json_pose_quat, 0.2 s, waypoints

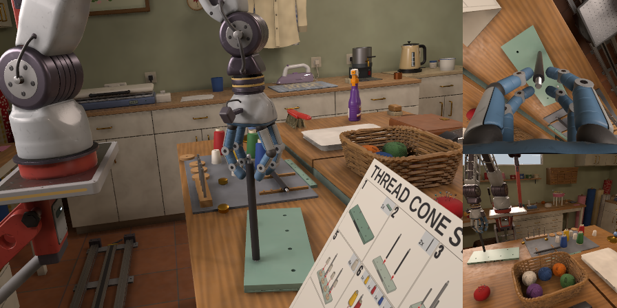R 618 -174 203, 0 0 -100, -78 62 0, 19, tips 18 -18 147, 18 17 146, -18 17 147, -18 -18 147. Base. Camera 487 -947 458, 11 96 -27, 99 -14 -8
{"arm": {"position": [0.618, -0.174, 0.203], "rotation": [0.001, -0.436, 0.900, -0.002], "gripper": 0.019, "thumb": [0.018, -0.018, 0.147], "index": [0.018, 0.017, 0.146], "middle": [-0.018, 0.017, 0.147], "ring": [-0.018, -0.018, 0.147]}, "base": [0.000, 0.000, 0.000]}

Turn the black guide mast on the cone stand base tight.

{"arm": {"rotation": [0.001, -0.424, 0.906, -0.002], "gripper": 0.010, "thumb": [0.018, -0.012, 0.147], "index": [0.018, 0.013, 0.146], "middle": [-0.018, 0.012, 0.147], "ring": [-0.018, -0.013, 0.147]}}
